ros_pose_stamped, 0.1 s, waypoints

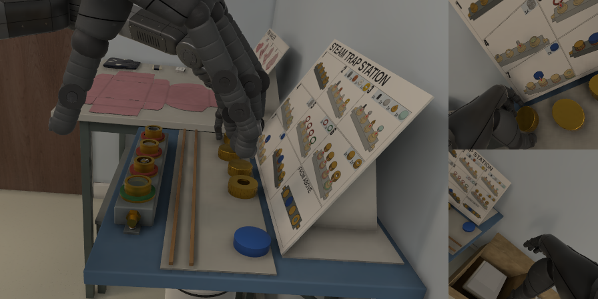R 473 -339 283, 0 0 -100, 100 0 0, 96, tips 15 -12 123, 21 106 124, 4 106 125, -13 107 122, -28 104 102. L 651 277 23, 0 0 -100, -99 -14 0, 39, tips 15 -9 125, 15 -84 125, 6 -44 74, -10 -40 66, -22 -39 60. Base. Camera 478 -603 386, 15 90 -41, 99 -12 11
right_pose: {position: {x: 0.4726, y: -0.3390, z: 0.2826}, orientation: {x: -0.707, y: -0.707, z: 0.001, w: 0.001}}
right_gripper: {position: 0.0960}
right_thumb: {thumb_x: 0.0150, thumb_y: -0.0120, thumb_z: 0.1231}
right_index: {index_x: 0.0211, index_y: 0.1057, index_z: 0.1242}
right_middle: {middle_x: 0.0040, middle_y: 0.1063, middle_z: 0.1253}
right_ring: {ring_x: -0.0125, ring_y: 0.1067, ring_z: 0.1216}
right_little: {little_x: -0.0281, little_y: 0.1044, little_z: 0.1022}
left_pose: {position: {x: 0.6506, y: 0.2772, z: 0.0229}, orientation: {x: 0.755, y: -0.656, z: 0.000, w: 0.001}}
left_gripper: {position: 0.0391}
left_thumb: {thumb_x: 0.0148, thumb_y: -0.0095, thumb_z: 0.1246}
left_index: {index_x: 0.0147, index_y: -0.0836, index_z: 0.1252}
left_middle: {middle_x: 0.0063, middle_y: -0.0436, middle_z: 0.0741}
left_ring: {ring_x: -0.0099, ring_y: -0.0402, ring_z: 0.0658}
left_little: {little_x: -0.0217, little_y: -0.0386, little_z: 0.0597}
base: {forward: 0.0000, left: 0.0000, turn_left: 0.000}

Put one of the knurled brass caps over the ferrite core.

right_pose: {position: {x: 0.4728, y: -0.3390, z: 0.2825}, orientation: {x: -0.707, y: -0.707, z: 0.001, w: 0.000}}
left_pose: {position: {x: 0.6508, y: 0.2768, z: 0.0228}, orientation: {x: 0.764, y: -0.645, z: 0.000, w: 0.002}}
left_gripper: {position: 0.0327}
left_thumb: {thumb_x: 0.0148, thumb_y: -0.0135, thumb_z: 0.1246}
left_index: {index_x: 0.0147, index_y: -0.0782, index_z: 0.1252}
left_middle: {middle_x: 0.0063, middle_y: -0.0436, middle_z: 0.0742}
left_ring: {ring_x: -0.0099, ring_y: -0.0406, ring_z: 0.0654}
left_little: {little_x: -0.0213, little_y: -0.0387, little_z: 0.0590}
base: {forward: 0.0002, left: -0.0004, turn_left: 0.000}
